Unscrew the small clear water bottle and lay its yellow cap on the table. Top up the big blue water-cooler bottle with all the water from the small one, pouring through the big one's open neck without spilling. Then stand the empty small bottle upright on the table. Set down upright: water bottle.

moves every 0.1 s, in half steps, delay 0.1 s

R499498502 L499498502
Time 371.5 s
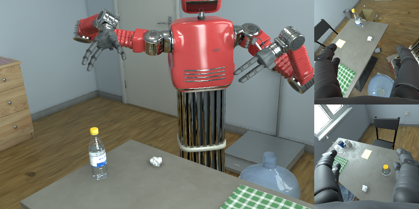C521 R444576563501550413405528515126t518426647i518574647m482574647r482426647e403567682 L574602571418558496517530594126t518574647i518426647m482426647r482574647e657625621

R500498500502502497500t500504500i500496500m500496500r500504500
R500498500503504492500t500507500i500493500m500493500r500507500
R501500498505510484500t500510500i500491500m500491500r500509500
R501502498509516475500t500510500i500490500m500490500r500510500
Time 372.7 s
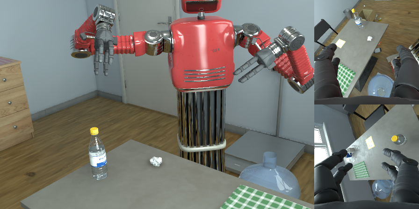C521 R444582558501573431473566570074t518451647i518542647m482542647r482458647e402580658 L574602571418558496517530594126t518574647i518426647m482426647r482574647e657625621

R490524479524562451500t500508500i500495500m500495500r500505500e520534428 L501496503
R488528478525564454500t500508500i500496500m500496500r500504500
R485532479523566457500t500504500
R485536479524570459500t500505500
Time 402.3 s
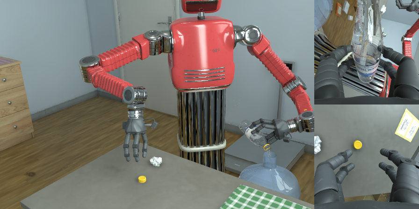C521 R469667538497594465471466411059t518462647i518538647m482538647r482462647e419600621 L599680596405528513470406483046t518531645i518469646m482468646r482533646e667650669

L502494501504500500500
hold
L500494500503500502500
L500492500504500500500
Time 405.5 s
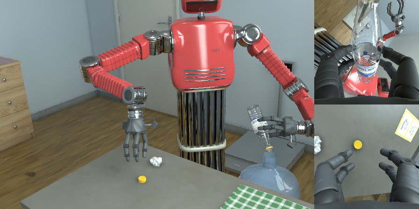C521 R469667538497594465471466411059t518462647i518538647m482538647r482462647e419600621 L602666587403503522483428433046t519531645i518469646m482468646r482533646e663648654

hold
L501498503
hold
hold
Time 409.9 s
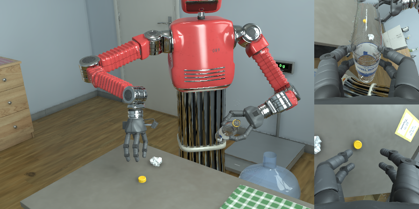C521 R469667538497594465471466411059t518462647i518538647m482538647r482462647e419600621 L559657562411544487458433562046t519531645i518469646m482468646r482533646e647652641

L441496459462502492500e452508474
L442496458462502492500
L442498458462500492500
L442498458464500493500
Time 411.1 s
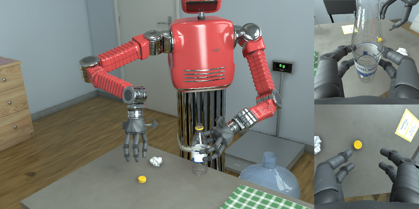C521 R469667538497594465471466411059t518462647i518538647m482538647r482462647e419600621 L530667540416535460457500590046t519531645i518469646m482468646r482533646e624654632

L502512501498498499500
L501504503e493506507
L501500503500500500500
hold
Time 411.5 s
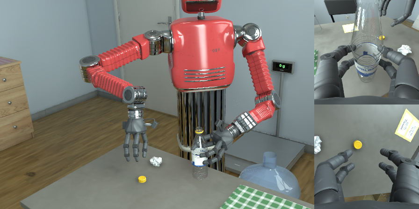C521 R469667539497594465471466411059t518462647i518538647m482538647r482462647e419599621 L530669540416534458456501590045t519531645i518469646m482468646r482533646e623656634

hold
Lt500475492i500537486m500537486r500464487
Lt500491498i500514497m500514497r500487497
Lt500501500i500500501m500500501r500500501
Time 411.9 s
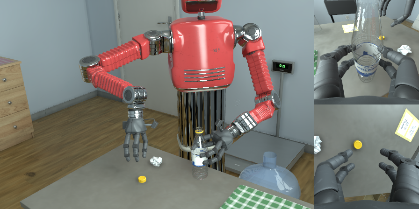C521 R469667539497594465471466411059t518462647i518538647m482538647r482462647e419600621 L530669540416534459456501590046t519531645i518469646m482468646r482533646e623656634

Lm500499500r500500501
L499500502i500501500r500499500
Lt500499499i500501499r500499499
Lt500501499i500499499m500500499r500501499
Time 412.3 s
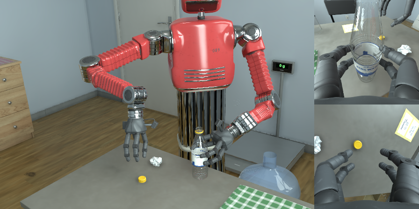C521 R469667539497594465471466411059t518462647i518538647m482538647r482462647e419600621 L530669540416535459456501590053t519534645i518465647m482464646r482536646e623656634

Lt500506500i500494499m500495500r500505500
Lt500511501i500489500m500490500r500510500
Lt500511501i500489500m500489500r500510500
Lt500506501i500494500m500494500r500505500
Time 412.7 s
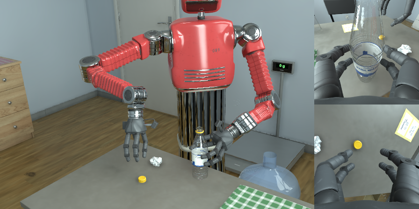C521 R469667538497594465471466411059t518462647i518538647m482538647r482462647e419600621 L530670540416535459456501590072t519545646i518456646m482456646r482545646e623656634

Li500498500
L502496501i500499501r500500501
L512494508t500504500i500496500m500496500r500504500
L526490515t500507500i500492500m500492500r500507500
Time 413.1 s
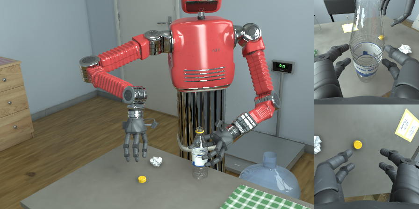C521 R469667538497594465471466411059t518462647i518538647m482538647r482462647e419600621 L530670540416535459456501590077t519547646i518453647m482454646r482546646e623656634

L543482523t500510500i500490500m500490500r500510500
L555474528t500511500i500489500m500489500r500511500
L560464532t500510500i500490500m500490500r500510500
L563452531r500507500
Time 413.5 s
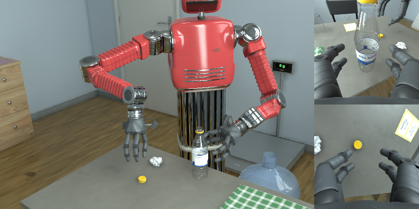C521 R469667538497594465471466411059t518462647i518538647m482538647r482462647e419600621 L540666545416535459456501590101t519559647i518442647m482442646r482558647e631657638

L559444531
L551444528e546492518
L539454520
L525468513
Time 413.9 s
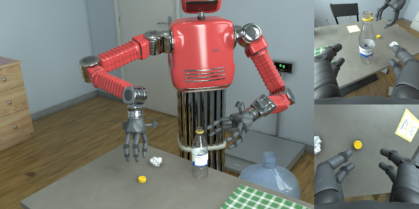C521 R469667538497594465471466410059t518462647i518538647m482538647r482462647e419600621 L552655551416535458456501590109t519563647i518437647m482437646r482563647e643655642

L513482506
hold
hold
hold
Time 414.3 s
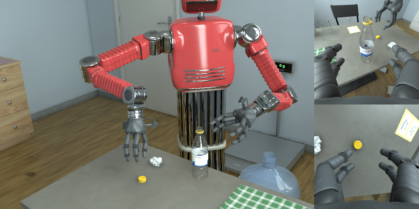C521 R469667538497594465471466411059t518462647i518538647m482538647r482462647e419600621 L555652552416535459456501590110t519563647i518437647m482437646r482563647e647654643

hold
hold
hold
hold
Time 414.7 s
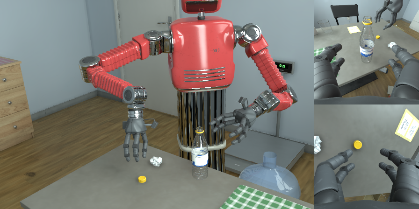C521 R469667538497594465471466411059t518462647i518538647m482538647r482462647e419600621 L555652552416535459456501590110t519563647i518437647m482437646r482563647e647654643

hold
hold
hold
hold
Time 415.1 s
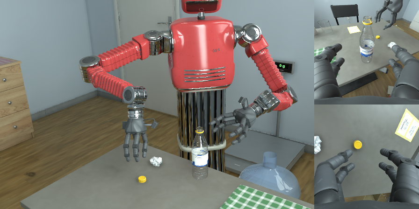C521 R469667538497594465471466411059t518462647i518538647m482538647r482462647e419600621 L555652552416535459456501590110t519563647i518437647m482437646r482563647e647654643

hold
hold
hold
hold
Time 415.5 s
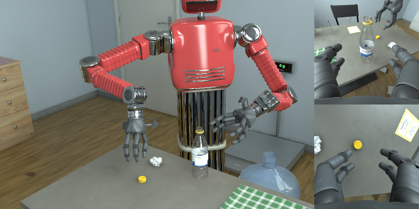C521 R469667538497594465471466411059t518462647i518538647m482538647r482462647e419600621 L555652552416535459456501590110t519563647i518437647m482437646r482563647e647654643

done
